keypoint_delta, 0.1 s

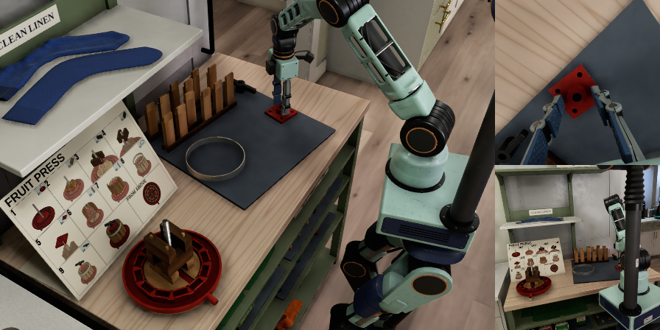R 106 1056 1421, 1 100 0, 36 0 -93, 50. Base. Camera 1108, 0 68 73, 100 0 0

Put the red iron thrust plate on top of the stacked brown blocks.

R500510500 B500500500
